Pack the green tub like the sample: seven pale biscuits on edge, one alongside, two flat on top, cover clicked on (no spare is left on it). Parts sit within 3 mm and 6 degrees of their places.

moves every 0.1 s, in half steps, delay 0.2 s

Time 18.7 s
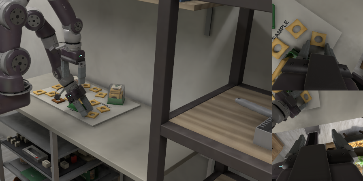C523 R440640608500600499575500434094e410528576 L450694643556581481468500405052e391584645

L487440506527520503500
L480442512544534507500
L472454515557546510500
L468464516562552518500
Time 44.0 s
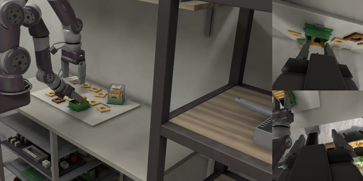C523 R440640608500600499575500434094e410529575 L434684664550568554425503566052e392577630

hold
L496496499
L489482494
L482468489498500500500
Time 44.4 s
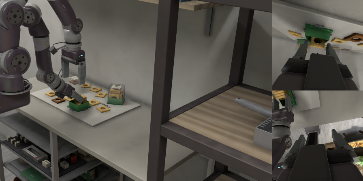C523 R440640608500600499575500434094e410529575 L434685663550568553425503566064e392577630

L469470499482490501500
L458482517462478501500
L452498537445464497500
L447508548435454497500
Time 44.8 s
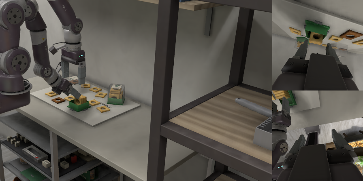C523 R440640608500600499575500434094e410529575 L430679663547573549422509562064e389571631

L441510557434446503500
L432510563438440515500
L428508565443438522500
L428506565443438522500
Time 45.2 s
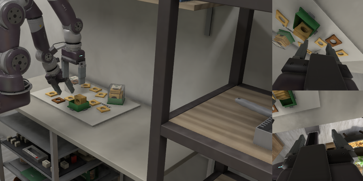C523 R440640608500600499575500434094e410529575 L418681674533591525406528520064e380564647

Re500502500 L431508561438440515500e467518599
L441506555436442503500
L450502551435446487500
L458498548437450476500
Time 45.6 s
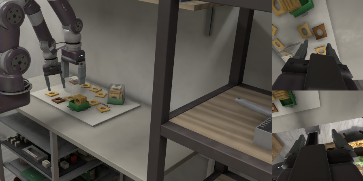C523 R440640608500600499575500434094e410529575 L404683687516598491406512467064e372565666

L465498543444458471500
L470500538452466472500
L478510526468478479500
L488520514482488489500
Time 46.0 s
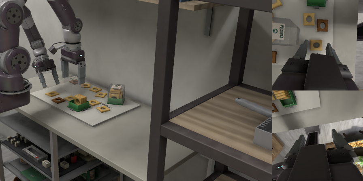C523 R440640608500600499575500434094e410529575 L395683698540582459426503433064e357576685

L497514505493494495500
L500504498
hold
hold
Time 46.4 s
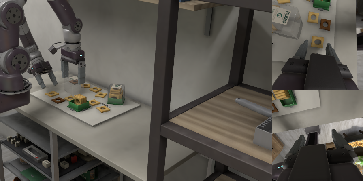C523 R440640609500600499575500434094e410529575 L393686701550573454432500427064e350587692

hold
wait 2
L502498498
hold
hold
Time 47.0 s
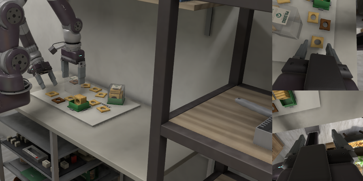C523 R440640608500600499575500434094e410529575 L393686701550573454432500427064e350587692

hold
L499512496
L497526496
L497528496
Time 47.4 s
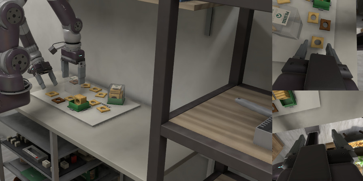C523 R440640608500600499575500434094e410529575 L393686701550573454432500427064e350587691

L500524498
L500518498
L500512498
hold
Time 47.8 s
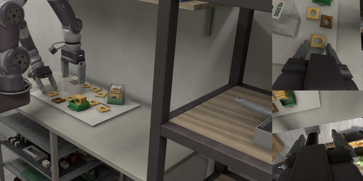C523 R440640608500600499575500434094e410529575 L393693701550573454432500427064e351592692

L500500498
L500500498500500500497
hold
L500498498500500500497
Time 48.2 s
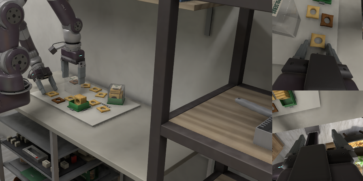C523 R440640608500600499575500434094e410529575 L393694701550573454432500427064e351593692

hold
L500500498500500500497
hold
L500498498500500500497
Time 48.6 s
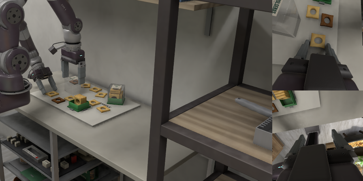C523 R440640608500600499575500434094e410529575 L393694701550573453432500427056e351594693

hold
L500498498502500500497
hold
L499498496500500500497
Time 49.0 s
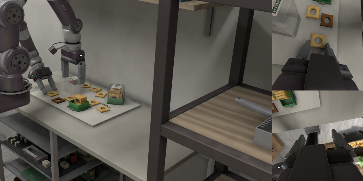C523 R440640608500600499575500434094e410529575 L393694701550573453432500427052e351594693

hold
hold
L500482500
L502464498504500499500
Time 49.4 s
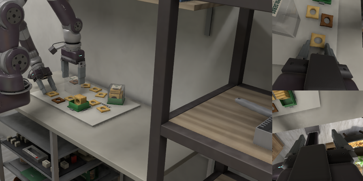C523 R440640608500600499575500434094e410529575 L393694700550573453432500427052e351593692

L509450484517506503500
L522442464530516507500
L537448443550528508500
L548460429566538507500
